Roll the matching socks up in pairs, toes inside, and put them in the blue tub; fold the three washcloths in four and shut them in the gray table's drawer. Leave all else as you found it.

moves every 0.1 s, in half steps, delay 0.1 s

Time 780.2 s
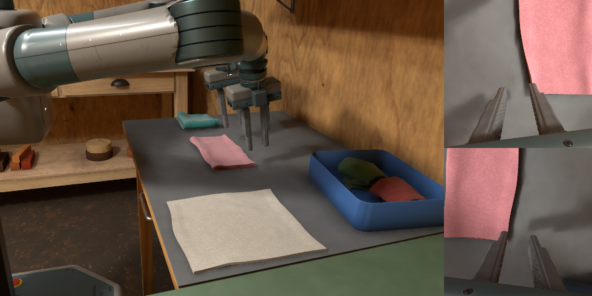C521 R525588488513598516594482531035e493509397 L510588534516599506407517468037e447507596

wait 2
R494498501500514504500 L484494514
R490498498499528507500 L471488527
R487498495498538510500 L457482540499500503500e470486540
R484496494498540510500 L452480544
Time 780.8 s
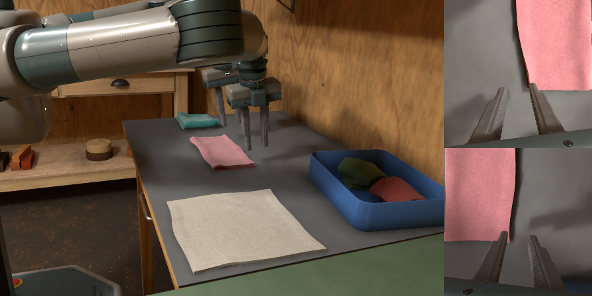C521 R524588488512598514597486520035e493509398 L507587537516599506407517468037e444506600

R484498494498542510500 L451480542498500505500
R484498494500542509500 L450482541
R484498494500542509500 L451482538498500505500
R484498494500540509500 L451484538
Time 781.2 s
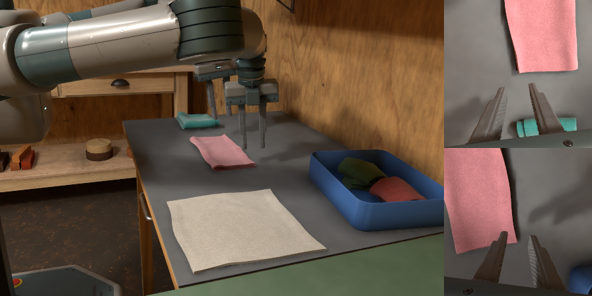C521 R522588487509599511600491496035e493508399 L500584544514599505407515468037e438504607

R484498494498540510500 L451484538500500504500
R484498494498540510505 L450484539500500504500
R482498495498542510500 L451484536
R481498493498542510500 L450486534498500505500
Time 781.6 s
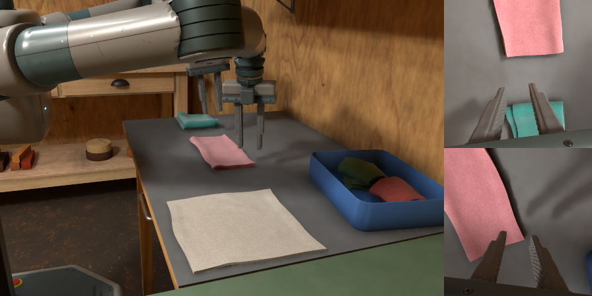C521 R520588486506599508596496473040e493507399 L492581550512599504406513468037e432503614

R483498492500542509500 L449488533e462492533
R483500492500542509500e500494504 L449488533
R484500494500542509500 L449488533499500503500
R484502494501542506500 L451488532
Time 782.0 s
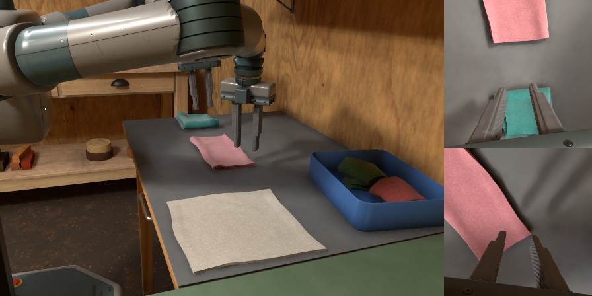C521 R517588485503600507587501451040e493506399 L484580556511599504406511468037e425501620

R482502495501542506500 L451490532499500503500
R483504492501542506504 L450490530
R483506492501542506500 L449490528500500504500
R484508494501542506500 L448490526
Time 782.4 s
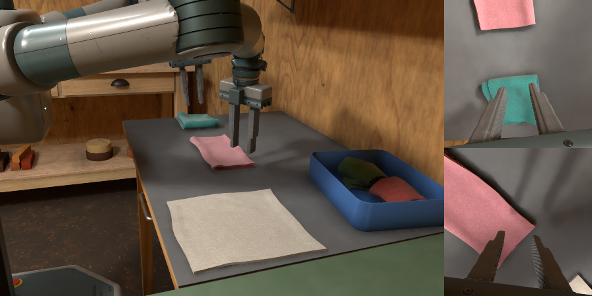C521 R515589484500600507573504432044e493506398 L476578561509600503406510467037e418501626

R484510494501540506500 L448490526
R484510494501540506500 L448492526
R483510492501542506500 L448492526499500503500
R483510492501542506503 L447494524
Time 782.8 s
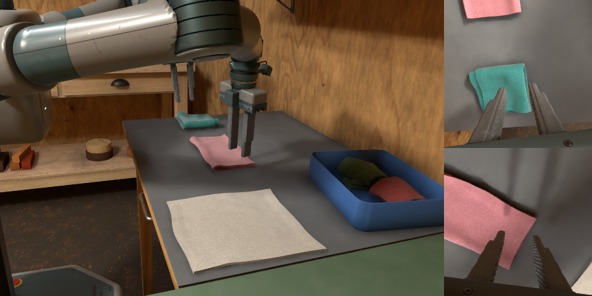C521 R512591483499600507555507417044e493507397 L468577565508600503406509467037e411502630

R483512492501542506500e497498495 L447494524
R483512492500540504500 L450494521
R489508494502528504500 L463496515501500502500
R492504497501516502500
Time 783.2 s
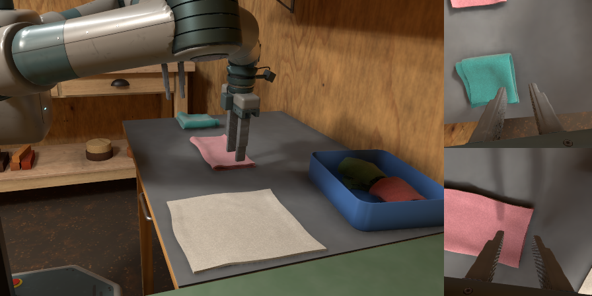C521 R510593482497600508535508407047e492506396 L460576569508600502406508467037e404503635

hold
L498498501
hold
hold
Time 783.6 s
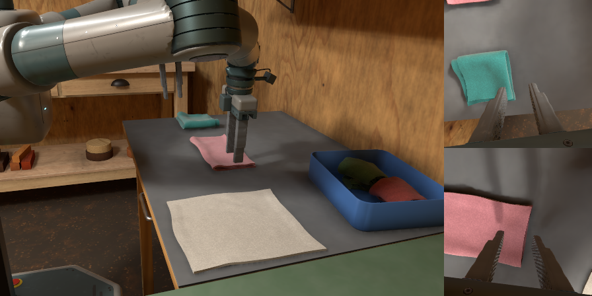C521 R510594482497600508532509406047e492506396 L459576570507600503406507467037e403503635

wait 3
R499498498
L498498496
R498498496
hold
L499498498
hold
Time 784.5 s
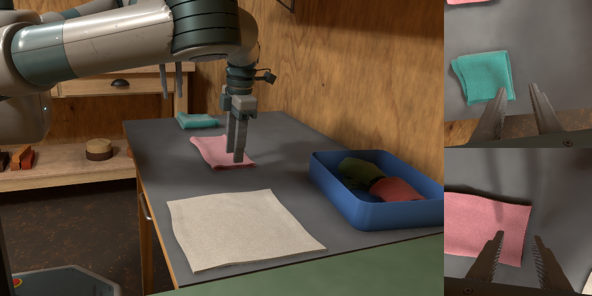C521 R510594482497600508532509406047e492507396 L459576569507600503406507467037e403503635

hold
R498516501
R497534503
R497542503
R499534503500500500495
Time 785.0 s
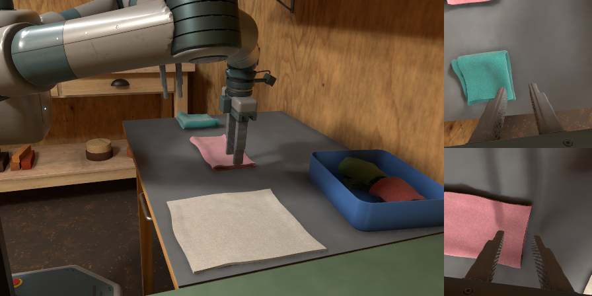C521 R509597482497600508532509406047e493509396 L459576569507600503406507467037e403503635

R498520501
R496508502503500501495
R497502503504500500500
R497502503505500502495
